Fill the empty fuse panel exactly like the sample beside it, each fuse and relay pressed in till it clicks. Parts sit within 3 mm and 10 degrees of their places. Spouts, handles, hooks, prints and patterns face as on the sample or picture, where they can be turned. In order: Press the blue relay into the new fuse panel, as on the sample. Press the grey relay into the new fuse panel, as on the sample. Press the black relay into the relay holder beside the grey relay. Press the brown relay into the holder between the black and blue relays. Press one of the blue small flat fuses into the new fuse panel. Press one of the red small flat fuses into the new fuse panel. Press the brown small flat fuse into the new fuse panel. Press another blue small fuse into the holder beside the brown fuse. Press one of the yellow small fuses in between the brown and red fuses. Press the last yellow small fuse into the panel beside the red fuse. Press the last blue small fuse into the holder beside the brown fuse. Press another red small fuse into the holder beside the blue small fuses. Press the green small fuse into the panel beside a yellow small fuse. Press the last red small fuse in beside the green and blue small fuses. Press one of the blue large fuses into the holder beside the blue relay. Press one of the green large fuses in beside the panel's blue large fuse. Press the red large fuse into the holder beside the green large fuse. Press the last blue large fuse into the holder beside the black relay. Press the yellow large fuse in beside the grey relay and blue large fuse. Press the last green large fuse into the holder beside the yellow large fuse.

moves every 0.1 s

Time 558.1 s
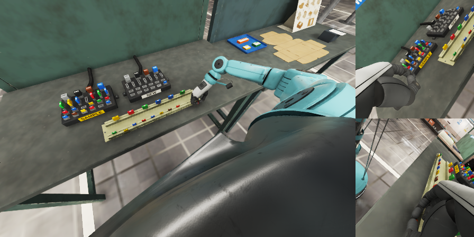C557 R528631359500600500410500456000t518536606i519553607m507544570e594566322 L393574247500600500522500402000t533422595i529390621m506460564e391534152

Rt500501501i500500502m500500503
Rt500504500i500498501
hold
Rt500505500i499500500
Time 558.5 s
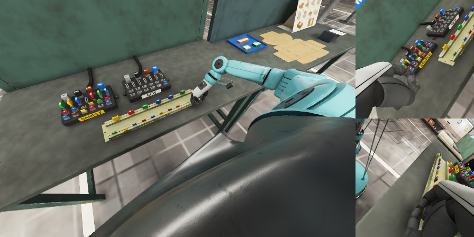C557 R528631359500600500410500456000t518538606i519552608m507544574e594566322 L393574247500600500522500402000t533422595i529390621m506460564e391534152

hold
Rt499504500
Rt500500499i501497499
Rt500501499i501496498m500500498
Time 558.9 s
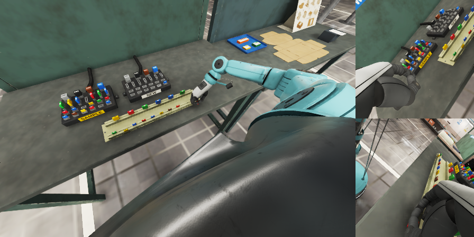C557 R528631359500600500410500456000t518540606i519553608m507544574e594566322 L393574247500600500522500402000t533422595i529390621m506460564e391534152

Ri501496498m500500497
R500497500t500502498m500500497
R500496500i500497498m500500497
Rt500502499m500500497
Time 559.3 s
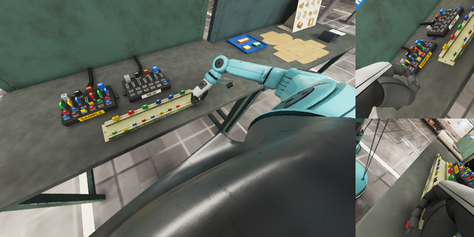C557 R528630359500600500410500456000t518540606i519551608m507544570e594565322 L393574247500600500522500402000t533422595i529390621m506460564e391534152

R500499500m500500497
R500500500i500498499
R500498500t500499500i500501500
R500494500t500493501i499508500m500500502
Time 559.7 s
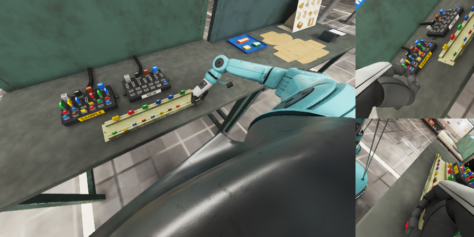C557 R528629358500600500410500456000t518539606i519552608m507544568e594565322 L393574247500600500522500402000t533422595i529390621m506460564e391534152

R499489502t499488500i498515500m499501504
R498486504t499488501i498514500
R498484505t500492501i499509500m500500502
R498483505t500496500m500500502
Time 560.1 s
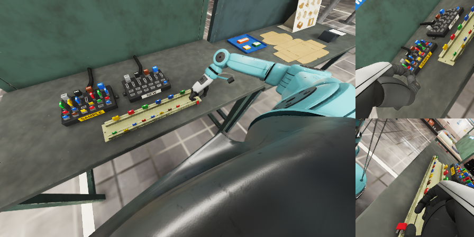C557 R527623360500600500410500456015t517527607i517567608m506545572e595563323 L393574247500600500522500402000t533422595i529390621m506460564e391534152

R498488504
Rm500499502
R500500500m500499502
hold
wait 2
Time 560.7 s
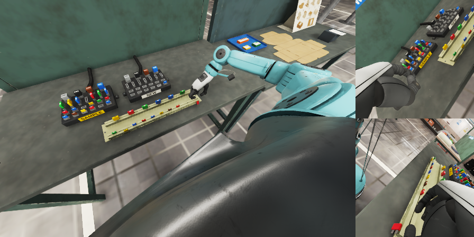C557 R527621361500600500410500456015t517526606i517568608m506544574e594563324 L393574247500600500522500402000t533422595i529390621m506460564e391534152

R503506499500496500500
R506513499500492500500
R506517499500494499500
R504518499
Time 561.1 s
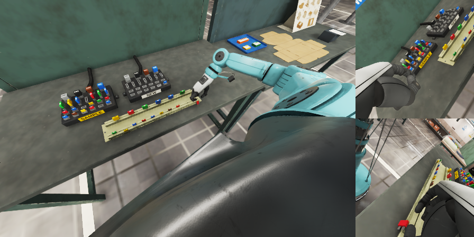C557 R528626360500600500414500450015t517526606i517568608m506544574e593565323 L393574247500600500522500402000t533422595i529390621m506460564e391534152

R502518499
R501517500
R500513500
R499508500
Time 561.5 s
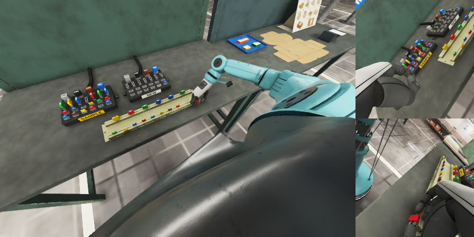C557 R529633360500600500414500450015t517526606i517568608m506544574e591568323 L393574247500600500522500402000t533422595i529390621m506460564e391534152

hold
hold
Rt500503500i500497500
R500501500t500505500i500495500
hold
